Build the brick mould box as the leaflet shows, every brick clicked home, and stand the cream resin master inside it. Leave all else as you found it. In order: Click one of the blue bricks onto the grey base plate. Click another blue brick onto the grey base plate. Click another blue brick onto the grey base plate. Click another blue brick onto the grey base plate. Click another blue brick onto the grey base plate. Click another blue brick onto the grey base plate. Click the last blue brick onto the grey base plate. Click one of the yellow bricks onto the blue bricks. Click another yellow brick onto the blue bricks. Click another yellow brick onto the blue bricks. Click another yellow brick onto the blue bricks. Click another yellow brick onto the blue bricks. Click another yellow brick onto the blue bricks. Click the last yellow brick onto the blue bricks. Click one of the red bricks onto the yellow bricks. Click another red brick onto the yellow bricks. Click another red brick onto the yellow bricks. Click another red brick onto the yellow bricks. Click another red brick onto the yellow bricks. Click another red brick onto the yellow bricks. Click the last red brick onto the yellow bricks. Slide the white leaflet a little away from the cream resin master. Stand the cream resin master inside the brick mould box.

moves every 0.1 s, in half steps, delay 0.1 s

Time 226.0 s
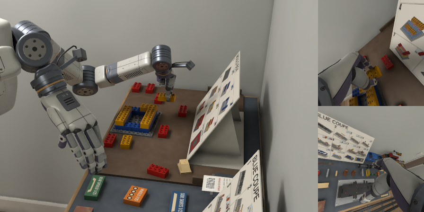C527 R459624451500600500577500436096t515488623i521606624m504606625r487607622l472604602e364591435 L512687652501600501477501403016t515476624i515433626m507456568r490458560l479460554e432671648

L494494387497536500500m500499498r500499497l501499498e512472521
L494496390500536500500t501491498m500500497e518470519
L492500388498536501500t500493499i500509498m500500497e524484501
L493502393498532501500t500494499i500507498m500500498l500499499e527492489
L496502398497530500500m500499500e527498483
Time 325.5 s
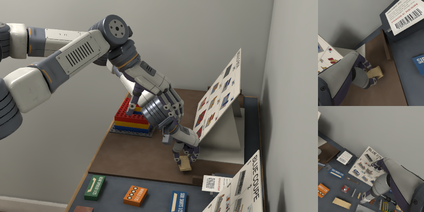C527 R496624496500600500598500482096t515488623i521606624m504606625r487607622l472604602e422591435 L523701565497599517401500484012t515474624i515437625m506456569r490460561l479460555e454625617

L469468563500472500500m500500497r500499497l500499498
L463470578500466500500
L459470584500464500500m500500497l500499498e478482556
L456472586501462502500e475482556
L456474586501462502500m500499498r499499499l500499499e473480555
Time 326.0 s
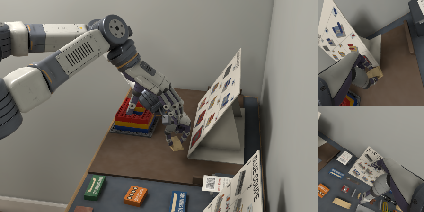C527 R496624496500600500598500482096t515488623i521606624m504606625r487607622l472604602e422591435 L515692580494599516408501461012t515474624i515437625m507456565r491459557l479459552e449620629

L456474586501462502500
L458474588500462500500
L456476586498462501500
L456480589500460503500
L456488589501462502500
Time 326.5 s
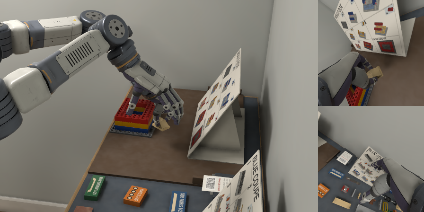C527 R496624496500600500598500482096t515488623i521606624m504606625r487607622l472604602e422591435 L503685602489599512426500433013t515474624i515437625m507455563r490458556l478459551e441617644

L456494586501462502500e463496543
L458498585500462500500e461494541
L456500586500462500500
L456504586501462502500
L458504582501464502500
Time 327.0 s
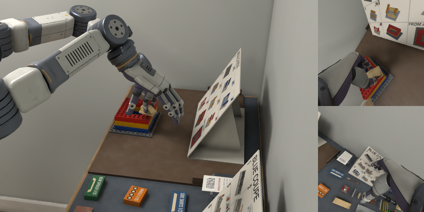C527 R496624496500600500598500482096t515488623i521606624m504606625r487607622l472604602e422591435 L492684624486599508452500412013t515474624i515437625m507455563r490458556l478459551e430616656

L463504576500468500500
L469502563500474500500
L475504548501478502500
L486512527
L495520509
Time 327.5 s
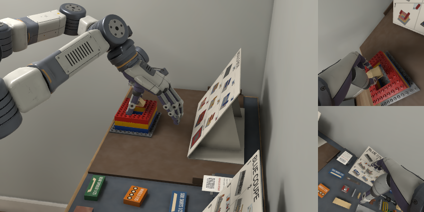C527 R496624496500600500598500482096t515488623i521606624m504606625r487607622l472604602e422591435 L482685641484599504477500403013t515474624i515437625m507455563r490458556l478459551e420617663

L502516499500500500500
hold
hold
hold
L500504503
